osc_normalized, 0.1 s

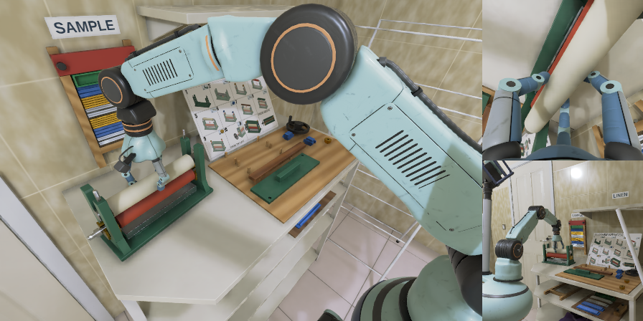R 575 230 118, 0 0 -100, 99 17 0, 55, tips 0 -30 146, 30 23 151, -30 23 151. Base. Camera 102 371 524, 57 -56 -60, -68 -73 3

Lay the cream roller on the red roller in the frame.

[0.001, 0.000, -0.007, 0.000, 0.000, 0.000, 0.42, 0.000, -0.055, 0.019, 0.018, 0.034, 0.006, -0.020, 0.033, 0.009, 0.000, 0.000, 0.000]
